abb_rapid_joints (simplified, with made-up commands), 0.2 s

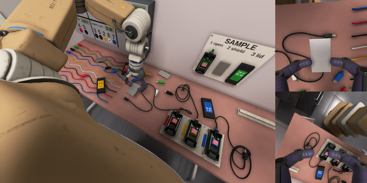R joints 135 36 -112 132 -70 30 55, 290 -234 206, 0 0 -100, -64 77 0, 27, tips 0 -22 130, 0 21 130. L joints 112 41 -125 117 -67 11 81, 321 298 66, -10 0 -99, -16 99 1, 36, tips 0 27 130, 0 -26 130. Torso joints 602. Base. Head 42 54. Camera 71 49 525, 43 39 -81, 67 -74 0
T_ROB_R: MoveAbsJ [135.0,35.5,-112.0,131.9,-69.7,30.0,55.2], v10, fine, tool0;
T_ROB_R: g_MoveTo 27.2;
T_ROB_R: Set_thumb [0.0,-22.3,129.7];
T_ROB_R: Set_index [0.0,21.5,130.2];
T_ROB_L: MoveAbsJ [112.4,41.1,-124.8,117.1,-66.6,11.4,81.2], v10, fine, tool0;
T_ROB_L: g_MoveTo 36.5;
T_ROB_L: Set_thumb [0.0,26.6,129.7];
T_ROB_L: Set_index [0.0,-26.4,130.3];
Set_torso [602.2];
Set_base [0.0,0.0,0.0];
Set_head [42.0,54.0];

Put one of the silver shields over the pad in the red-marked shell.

T_ROB_R: MoveAbsJ [135.0,35.6,-112.0,131.9,-69.7,30.1,55.2], v10, fine, tool0;
T_ROB_R: g_MoveTo 26.8;
T_ROB_R: Set_index [0.0,21.0,130.2];
T_ROB_L: MoveAbsJ [109.3,32.6,-120.1,115.1,-65.7,12.2,89.9], v300, fine, tool0;
T_ROB_L: g_MoveTo 21.8;
T_ROB_L: Set_thumb [0.0,22.8,128.0];
T_ROB_L: Set_index [0.0,-20.3,128.1];
Set_base [-0.2,-0.1,0.0];
